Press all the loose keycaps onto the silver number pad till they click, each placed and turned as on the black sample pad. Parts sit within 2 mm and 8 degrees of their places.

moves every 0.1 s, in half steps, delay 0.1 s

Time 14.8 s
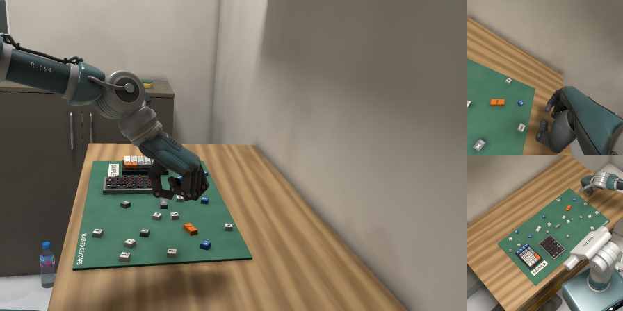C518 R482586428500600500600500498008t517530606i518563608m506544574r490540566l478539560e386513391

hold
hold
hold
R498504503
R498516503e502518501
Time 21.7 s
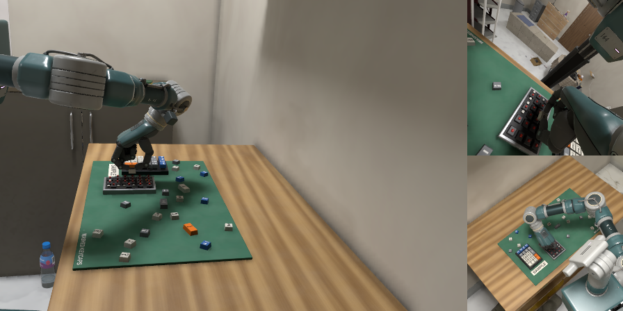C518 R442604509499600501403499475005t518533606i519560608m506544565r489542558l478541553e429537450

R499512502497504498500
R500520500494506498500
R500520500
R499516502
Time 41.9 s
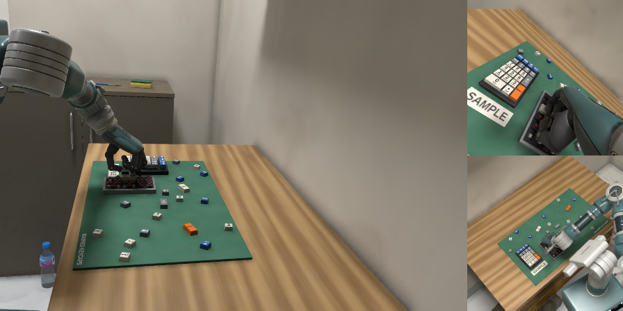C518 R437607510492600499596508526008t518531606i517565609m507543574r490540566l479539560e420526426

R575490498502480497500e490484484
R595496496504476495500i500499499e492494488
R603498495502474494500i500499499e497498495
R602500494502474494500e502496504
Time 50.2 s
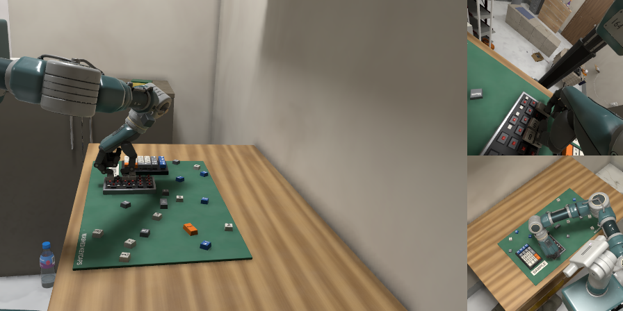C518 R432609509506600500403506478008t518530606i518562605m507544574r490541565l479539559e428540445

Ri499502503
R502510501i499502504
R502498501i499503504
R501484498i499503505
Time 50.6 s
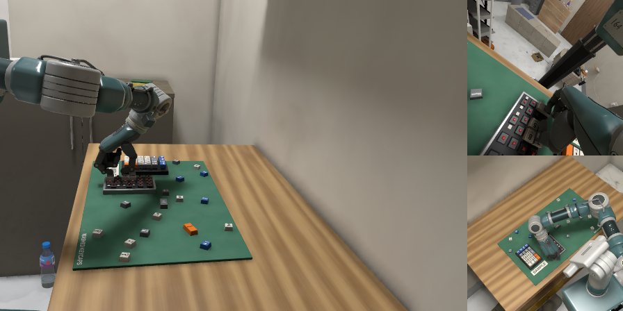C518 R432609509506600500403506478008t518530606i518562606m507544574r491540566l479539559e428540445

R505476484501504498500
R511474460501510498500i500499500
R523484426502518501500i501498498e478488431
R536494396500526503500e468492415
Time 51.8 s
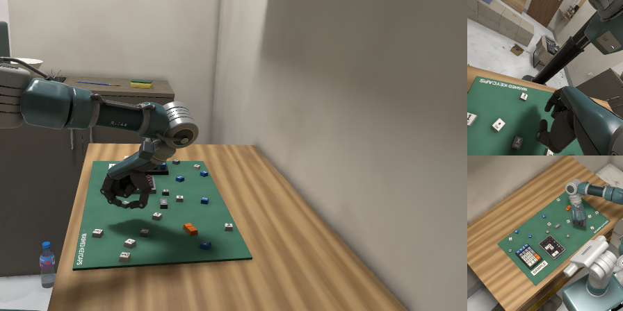C518 R453604451500600500404500527008t518531606i518563608m507544574r491540566l479539559e410537411

R527528422499518502500e500512500
R516540454497512500500
R506536482
R501524498
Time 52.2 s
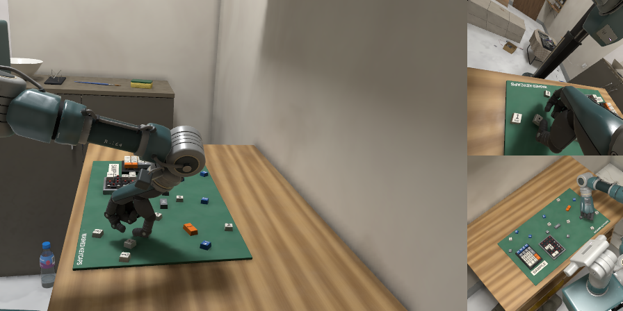C518 R458611435499600499408499539008t518531606i518563608m507544574r491540566l479539559e409539409

R499516502
R499514502500500500500
hold
hold
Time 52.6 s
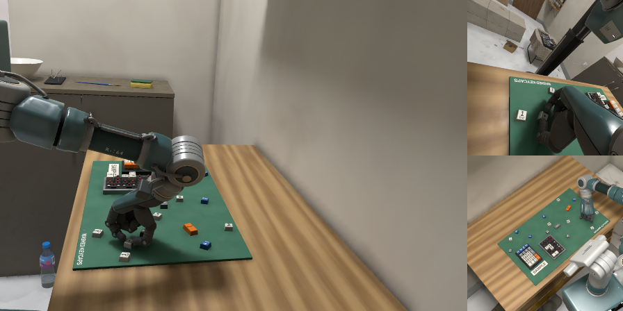C518 R458615435499600499408499539008t518531606i518563608m507544574r491540566l479539559e409542410

R498498503
hold
Rt500502500i500497500
Rt500504500i500495500
Ri500495500
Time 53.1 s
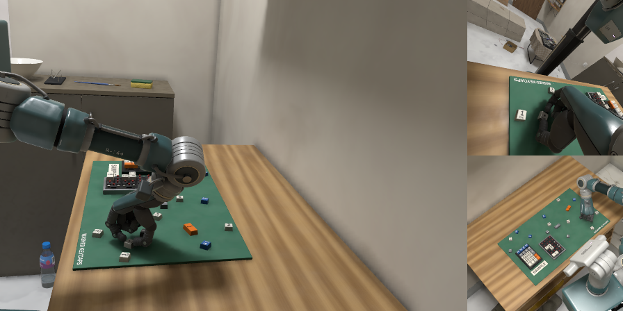C518 R458615435499600499408499539008t518531606i518563608m507544574r491540566l479539559e410542410

Rt500503500i501495500
Rt500500499i501498498m500500499
Rt500503498i501496497m500500497r500500498l500501498
R499498502r500500497l501500497
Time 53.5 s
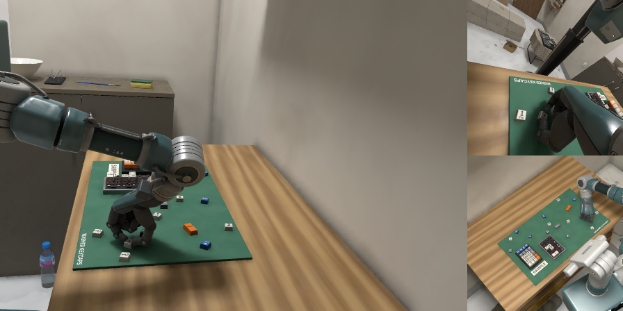C518 R458615435499600499408499539004t518532607i519560609m507544574r491540566l479539559e410542410

R499488502t500505498i500496498m500500497l501500497
R496476505500502500500t500504498m500500497r500500497l501500498
R492472514500512500500m500500497r500500497l500500498
R484474526500528500500m500500497l500500498
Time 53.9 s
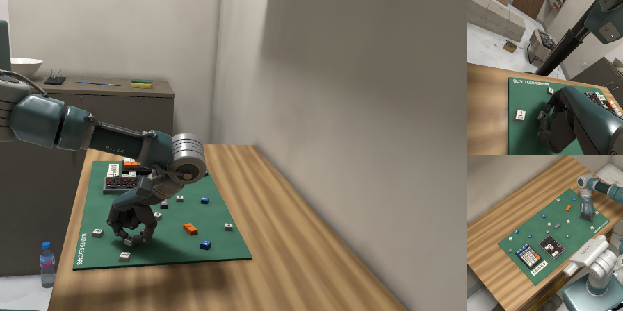C518 R458612436499600499408499539005t518532607i518560608m507544570r491540563l479539556e409541410

R477482548501554498500m500500497r500500497l500500498e468488467
R469488568500574497500
R463490578500586500500m500500497r499501498l500501499
R461490581503590500500
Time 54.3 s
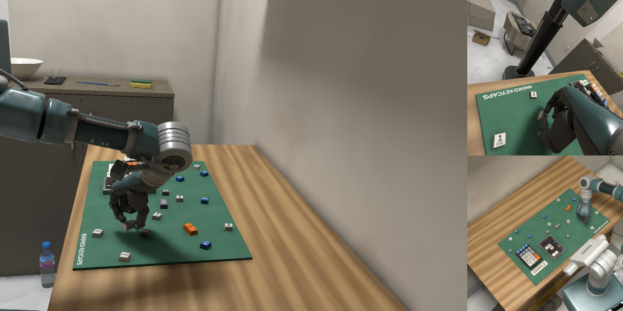C518 R454609445499600499428501569005t518532607i518560608m507544567r491540559l479539554e403538403

R463490583501592498500e438492453
R464492581501590498500m500501499r500501499l500501499e446484462
R466492575501582498500
R468492569501576498500
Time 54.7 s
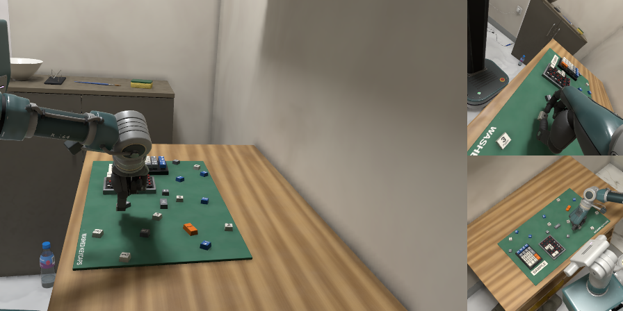C518 R447607462499600498485501599005t518532607i518560608m507544564r490541558l478540553e391537394

R471492562501568498500r500502499e478484485
R475494557503560500500e491482495
R477494551503554500500
R476494550501552498500
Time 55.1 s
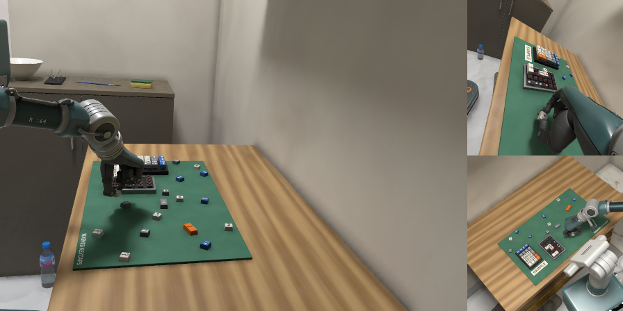C518 R441606474498600499535501594005t518532607i518560608m507545564r490542557l478541552e386533391

R476494550500554500500
R476496553500554500500
R477496551500556500500
R475496557501562498500
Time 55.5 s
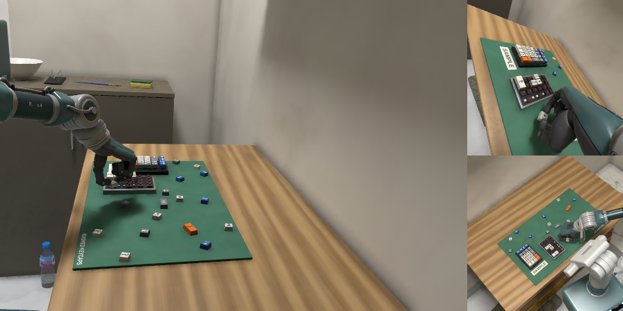C518 R436605485498600500567502574005t518532607i518560608m507545564r490543557l478541552e390534393

R472498564501572498500e562598560
R474502561501566498500
R479512542503550500500
R489510524501528498500
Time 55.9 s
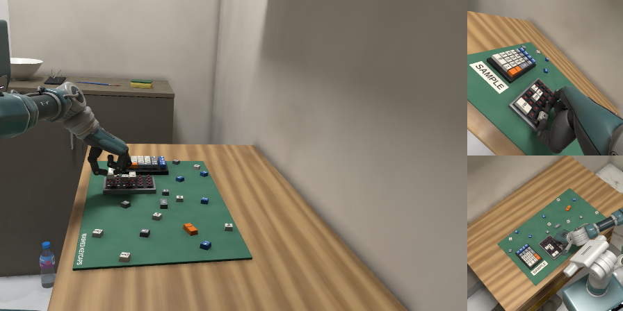C518 R431605497498600501593501536005t518532607i518560608m507545564r490543557l478541552e403548404

hold
hold
R499500502
hold
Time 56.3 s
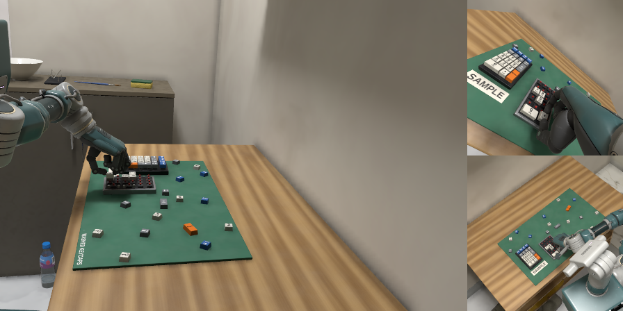C518 R430606500499600502597500524005t518532607i518560608m507545564r490543557l478541552e407552409

R499502502
R499506502499500502500
R499512502
R499516502
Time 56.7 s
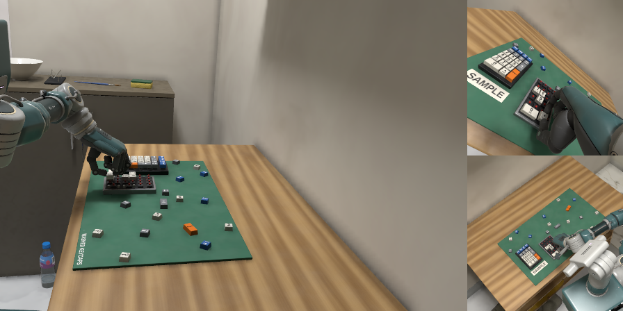C518 R430607500498600501597501524005t518532607i518560608m507545564r490543557l478541552e407552409

R499514502
hold
hold
Ri500496499
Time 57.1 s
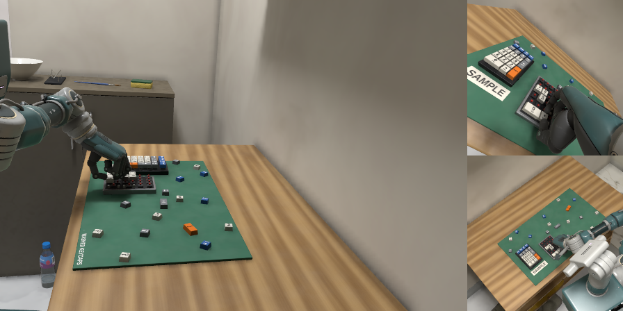C518 R430609500498600501597501524005t518532607i518560608m507545564r490543557l478541552e406554410

R499502502t500502499i500498500
Rt500499500i500500499
R497498500i500501499
R496494502t500498500i500502499
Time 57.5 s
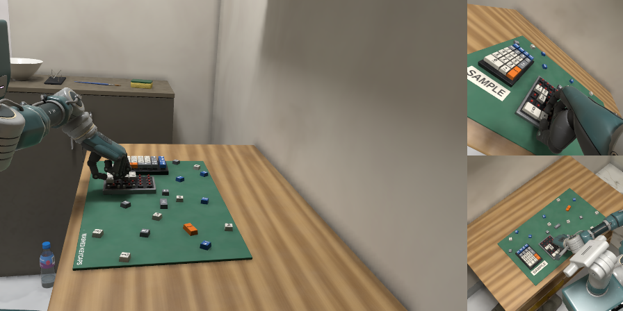C518 R430609500498600501597501524005t518532606i518560608m507545564r490543557l478541552e406554410

R496486502t500498500i499503500
R492484501t500499500m500499505r500498504l500500503
R481488495497502508500m500500506r500499504l500499503
R471494492496502515500i500501500m500500506r500500504
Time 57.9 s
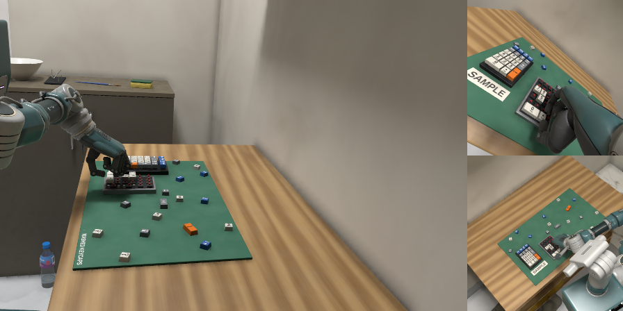C518 R429607499498600501597502524008t518530606i518563608m507544567r490542559l478541554e406553409

R477498494497500513500m499500505r500500504l500500502
Rm499499504r500500502l500500502
Rr500500502
Rm500500502r500500502l500500502
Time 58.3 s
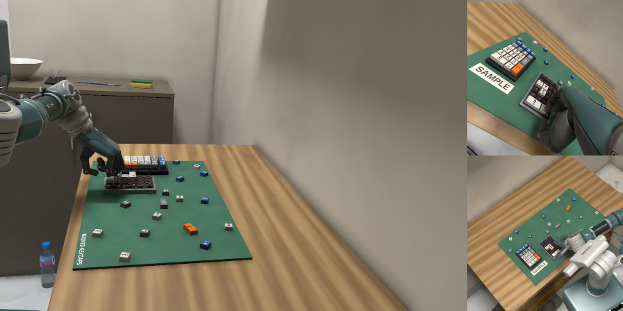C518 R425607498490600499597509524008t518530607i518564608m506543573r490542563l478540557e406552409

R498502503
R498514503r500499501e500498497
R499526502r500499501
R499518502l501499501
R496514499
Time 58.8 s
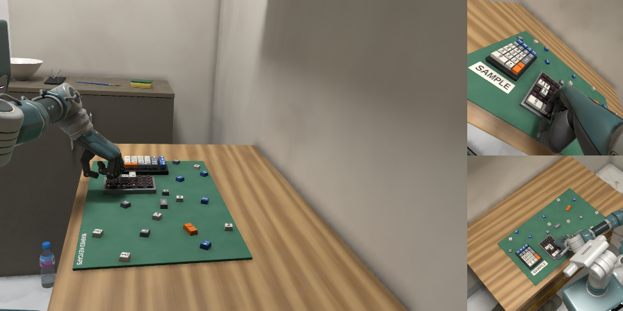C518 R425609498491600500597509524008t518530606i518562606m506544574r490541565l478540558e406552409

Ri499502503
Ri499502504
R494508501i499503505
R494496501
